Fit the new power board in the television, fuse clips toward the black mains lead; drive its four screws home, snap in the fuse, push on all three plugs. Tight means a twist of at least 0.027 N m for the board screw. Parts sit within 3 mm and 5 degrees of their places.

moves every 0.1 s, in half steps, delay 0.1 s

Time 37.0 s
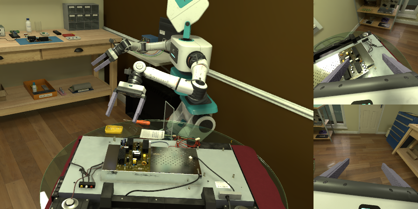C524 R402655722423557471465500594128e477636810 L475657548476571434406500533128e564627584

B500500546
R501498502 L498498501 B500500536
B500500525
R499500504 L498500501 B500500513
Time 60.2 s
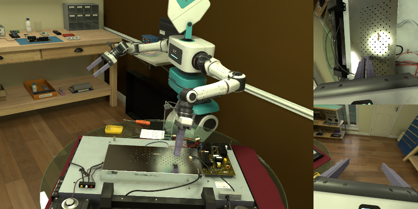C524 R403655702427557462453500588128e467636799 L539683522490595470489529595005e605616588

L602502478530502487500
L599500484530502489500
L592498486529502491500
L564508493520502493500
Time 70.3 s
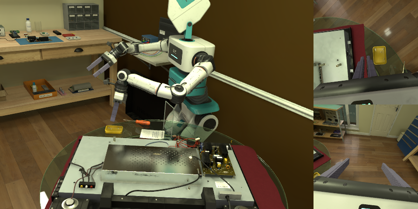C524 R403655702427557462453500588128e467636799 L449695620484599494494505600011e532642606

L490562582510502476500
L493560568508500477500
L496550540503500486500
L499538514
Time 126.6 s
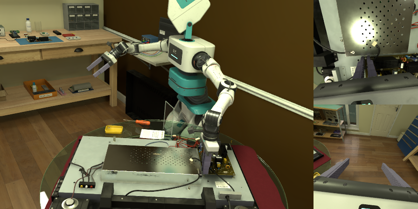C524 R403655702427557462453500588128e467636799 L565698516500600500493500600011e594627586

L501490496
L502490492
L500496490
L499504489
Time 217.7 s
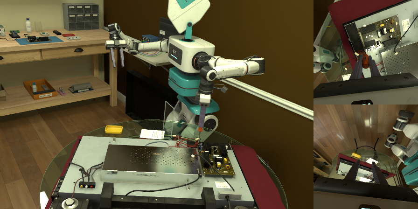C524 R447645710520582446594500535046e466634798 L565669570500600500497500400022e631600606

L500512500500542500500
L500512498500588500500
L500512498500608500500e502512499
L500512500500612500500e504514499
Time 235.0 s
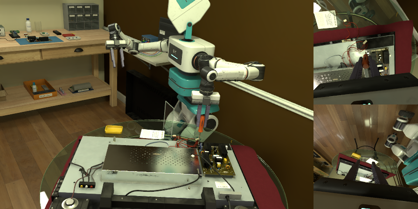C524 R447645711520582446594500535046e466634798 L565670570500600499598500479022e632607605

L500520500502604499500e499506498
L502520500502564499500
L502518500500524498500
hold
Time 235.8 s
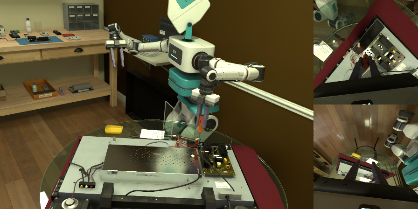C524 R447645710520582446594500535046e466634798 L566669570500600499576499435022e632608605

L500470500
L500480500
L500494500
hold
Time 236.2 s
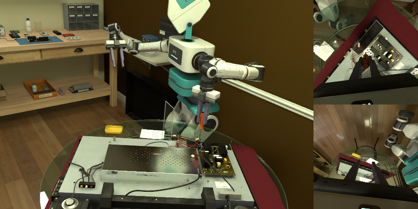C524 R447645710520582446594500535046e466634798 L566665570500600500576499435022e632608604

hold
L500496500
L500490500
L500486500
L500484500500492500500
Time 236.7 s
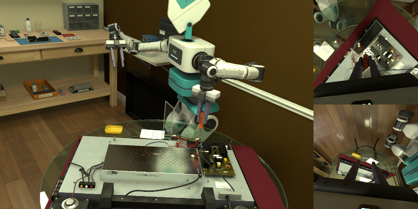C524 R447645710520582446594500535046e466634798 L566664570500600500576499435022e631608604

L500482500502456500500
L500480500500418500500e497498497
L506480500500400500500e503498503
L515482500500398500500e509478513
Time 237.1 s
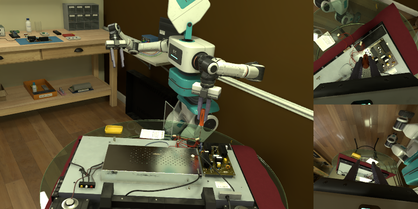C524 R447645710520582446594500535046e466634798 L566659570500600500596500472022e631607604

L520488501500398500500e517466523
L527494500500398500500
L529498499500398502500
L531498500500396502500
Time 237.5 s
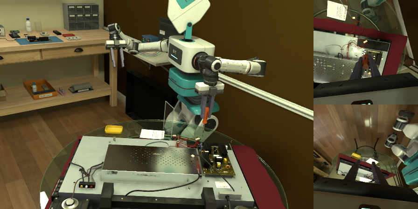C524 R447645710520582446594500535046e466634798 L571657570500600500588500548022e635601609

L532500502500396500500e516484525
L532500502500398500500
L531500500500398500500
L531500501500398500500
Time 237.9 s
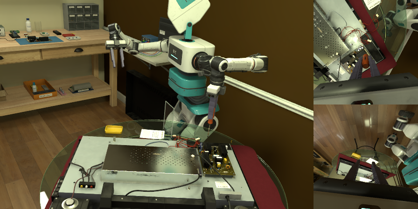C524 R447645710520582446594500535046e466634798 L578657570500600500527500596022e639596615

L531500501500398500500e513486524
L533500500500396500500e513494522
L533500500500396500500e511488523
L531498500500398500500e510480527
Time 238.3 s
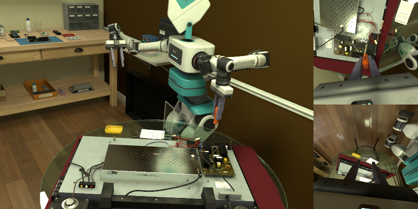C524 R447645710520582446594500535046e466634798 L585657570500600500451500587022e641593621

L531498501500398500500e506474526
L531500501500398500500e503472528
L533500500500398498500e501470527
L531500500500396500500e505484522
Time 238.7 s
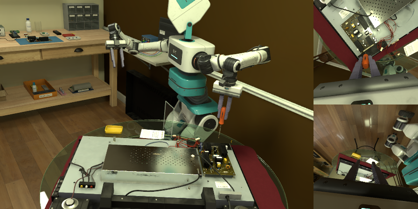C524 R447645710520582446594500535046e466634798 L592657570500600500404500527022e642587627

L527502500498396500500e513512514
L525508500498398500500e510512511
L516514500500398498500e500490510
L508516500500396500500e492476506
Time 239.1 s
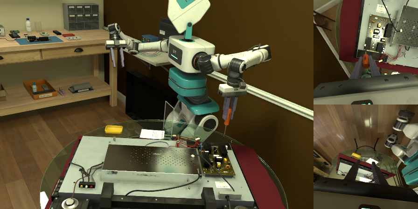C524 R448645710520582446594500535046e466634798 L598658570500600499413500450022e644587630

L504518499500396500500e490472506
L502518500500398500500e488472505
L500516500500398500500e485472502
L500514500500398500500e483470502
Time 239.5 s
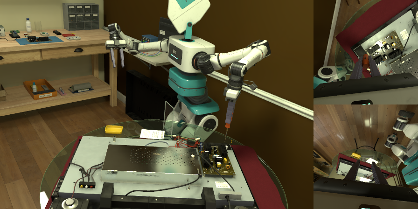C524 R447645710520582446594500535046e466634798 L598662570500600500475500403022e641581630

L500512502500398500500e481468501
L500510500500404500500e481470501
L500506500500440500500
L500504500
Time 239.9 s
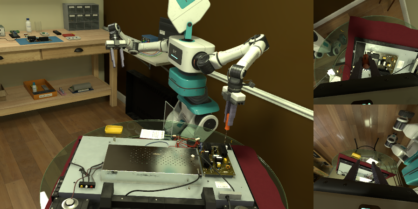C524 R447645710520582446594500535046e466634798 L599665570500600500545500411022e637575630

hold
L500500500500500500500
hold
hold
L500500500
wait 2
L498508500
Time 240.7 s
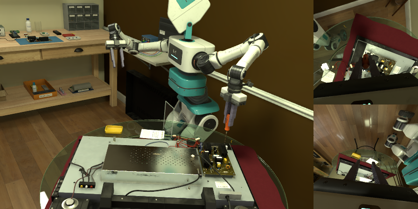C524 R447645710520582446594500535046e466634798 L598665570500600500548500412022e637575630

L498514500
L498514500
L500510500
L500508500
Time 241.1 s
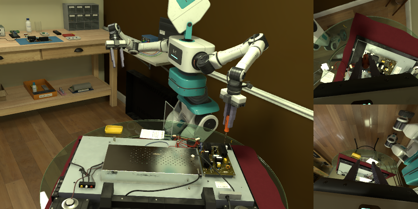C524 R447645710520582446594500535046e466634798 L598668570500600500548500412022e637576629

L500506500
L500508500
L500512500500506500500
L500514500500546500500
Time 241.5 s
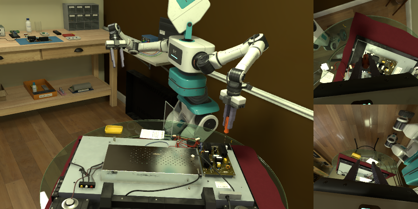C524 R447645710520582446594500535046e466634798 L598669570500600500548500412022e637576629

L500512500500588500500e523536500
L500512500500606502500
L500512500500610502500
L500512500500610500500
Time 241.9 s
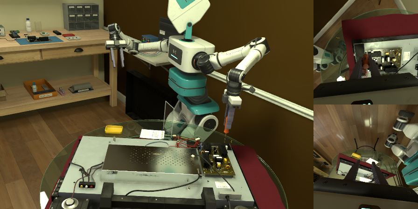C524 R447645711520582446594500535046e466634798 L598669570500600500486500401022e641583629

L500512500500610500500e517536496
L500512500500610500500e517540496
L500512500501610502500e515532500
L500512498501610502500e513530499
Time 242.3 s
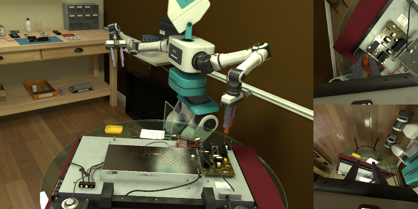C524 R447645710520582446594500535046e466634798 L598669571501600500417500444022e644589628

L500512500500610500500e511530499
L500512500500610500500e511530499
L500512500500612500500e510526500
L500512498502610500500e509526498
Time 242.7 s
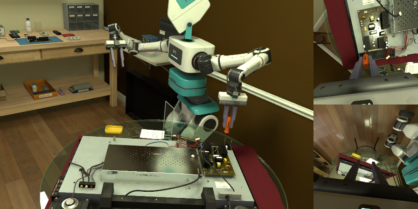C524 R447645711520582446594500535046e466634798 L598669571501600499403501523022e646595628

L500512498502610500500e507524498
L500512498502610500500e507524498
L500512500502610500500e508526500
L500512498502610500500
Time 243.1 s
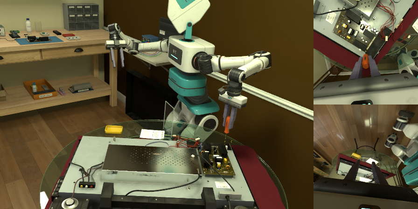C524 R447645711520582446594500535046e466634798 L599669570501600500452501588022e647600627

L500512498502610500500
L500512500500610500500
L500512500500610500500e504522499
L500512498502612500500e503528495
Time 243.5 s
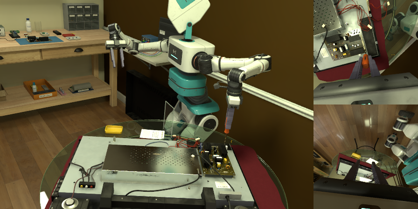C524 R447645711520582446594500535046e466634798 L598669570500600499532501595022e648603627

L500512498502610500500e503522497
L500512498500610500500e502518499
L500512500500610500500e500514498
L500512498500610500500e500512498
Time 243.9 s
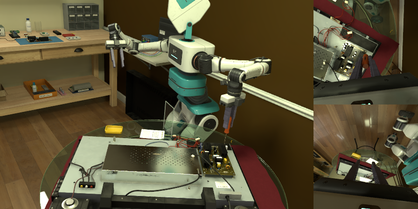C524 R447645711520582446594500535046e466634798 L598669570500600500592500539022e648607626

L499512498500602500500e499512496
L500512498500564500500e500510498
L500512500500524500500
hold
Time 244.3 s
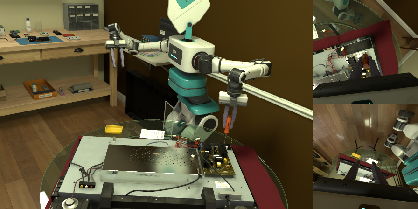C524 R447645710520582446594500535046e466634798 L598669570500600500598500482022e648608626

hold
L500502498
L500494498500492500500
L500494498500454500500
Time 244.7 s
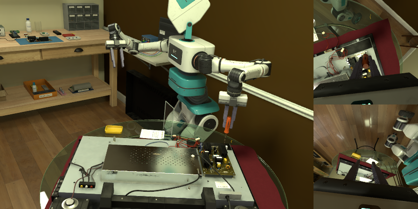C524 R447645710520582446594500535046e466634798 L598669570500600500598500482022e648608626

L502496500500414500500e500490502
L502498500500396500500
L502500500500392500500
L500500502500392500500e499486504
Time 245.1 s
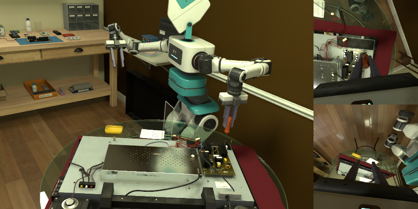C524 R447645710520582446594500535046e466634798 L599668570500600500590500545022e648604626

L500500502500392500500
L500500500500392500500e499486504
L500498500500390500500
L500498500500390500500e500484506
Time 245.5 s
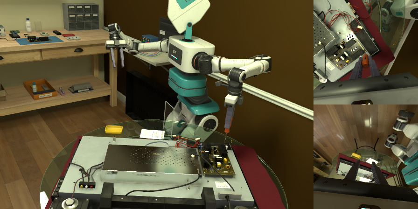C524 R447645710520582446594500535046e466634798 L599668570500600500528500596022e647601627

L500500502498392500500
L500502502498392500500
L500500500500392502500e497486503
L500500500500392502500
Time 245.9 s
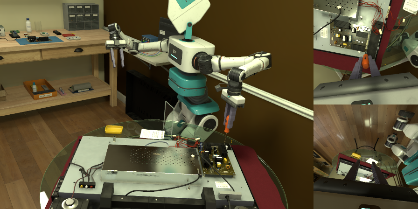C524 R447645710520582446594500535046e466634798 L599668570500600500447500585022e647597628

L500500500500392500500
L500498502500392500500e493474504
L500500502500390500500
L500500500500390500500e491478502
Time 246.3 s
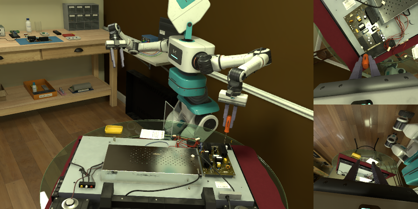C524 R447645710520582446594500535046e466634798 L598668571500600500402500518022e645591629

L498500500500392500500
L498500500500392500500
L498500500500392500500e487472501
L500498498500392500500
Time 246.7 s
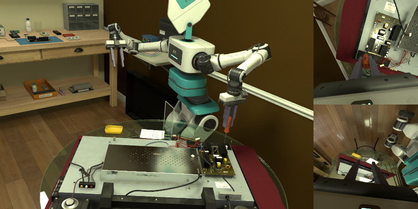C524 R447645710520582446594500535046e466634798 L598668570500600500420500440022e643585629

L500498498500392500500e485470502
L500500500500392500500
L498500500500392500500e481468501
L500500500500390500500
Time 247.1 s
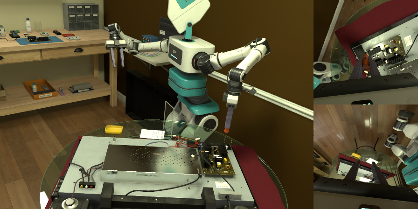C524 R447645710520582446594500535046e466634798 L598668570500600500491500400022e639578629

L500500498500398500500e479470501
L500508500500438500500
L500516500500486500500
L500512500500544500500
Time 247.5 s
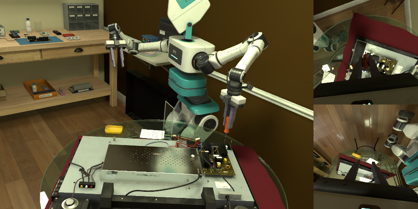C524 R447645710520582446594500535046e466634798 L598669570500600500547500412022e636574629

L500510500500588500500
L500510500500606500500e525540498
L500510500500612500500e527542499
L502510500500612500500e523538500
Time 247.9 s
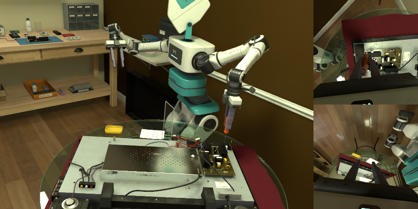C524 R447645710520582446594500535046e466634798 L598669570500600500486500401022e640581629

L502510500500612500500e519534499
L502510500500612500500e517534498
L502510500500612500500e513532497
L502510500500610500500e513530499
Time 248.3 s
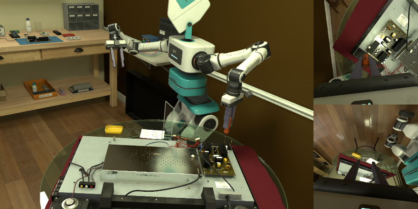C524 R447645710520582446594500535046e466634798 L598669571500600500417500444022e644588629

L500510500500610500500e513530499
L500510498500612500500e511530497
L500510498500612500500e509530496
L502510499500612500500e509528498
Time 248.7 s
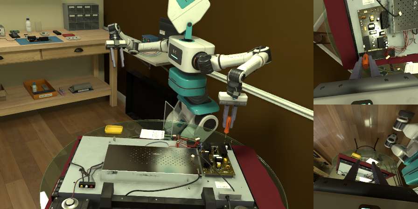C524 R447645710520582446594500535046e466634798 L598669571500600500403500523022e646594628

L502510499500612502500e508526500
L500510498500612500500e507524498
L500510498500612500500e505522497
L500510498500610500500e505524497
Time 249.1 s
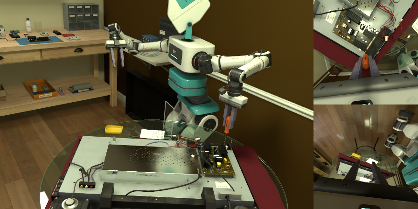C524 R447645710520582446594500535046e466634798 L599669570500600500452500588022e647598628

L500510498500610500500e505524497
L499510498500612500500e505524497
L499510498500612500500
L499510498500612500500
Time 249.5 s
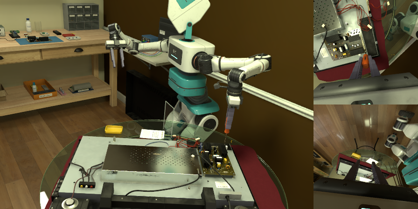C524 R447645710520582446594500535046e466634798 L599669570500600500532500595022e648602627

L500510498502612500500e504520499
L500510498502612500500e503522497
L498510500500610500500e502518499
L498510500500610500500e502518499
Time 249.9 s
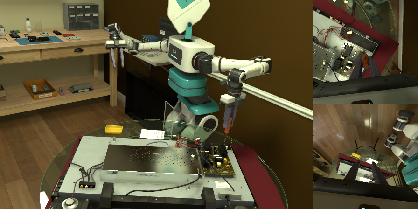C524 R447645710520582446594500535046e466634798 L599669570500600500592500540022e648606626

L498510500500604500500e502518499
L500510500500566500500
hold
L500510498502506500500
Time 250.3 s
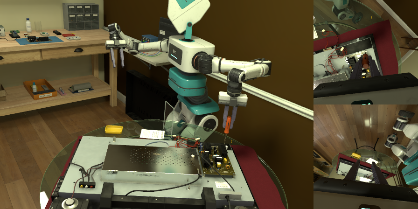C524 R447645710520582446594500535046e466634798 L598669570500600499598500482022e648608626

hold
L500510500500502500500
hold
hold
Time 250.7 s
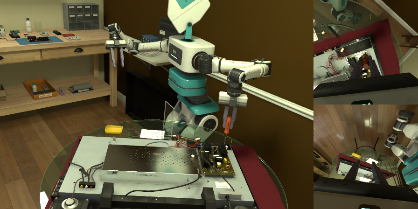C524 R447645710520582446594500535046e466634798 L598669570500600500598500481022e648608626

L500502498
L500494498500494500500
L500494500500456500500
L501496502500414500500
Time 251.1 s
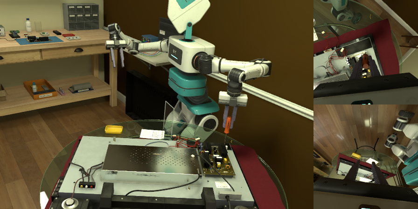C524 R447645710520582446594500535046e466634798 L598669570500600500599500488022e648607626

L502498500500394500500e501490504
L500500498500392502500
L500500500500392502500
L500500502500392500500e499484504
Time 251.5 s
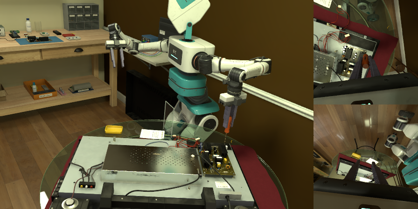C524 R447645710520582446594500535046e466634798 L599668570500600500579500562022e648603627

L500500502500392500500
L500500500500392500500
L502498500500390500500e497482503
L500498500500390500500
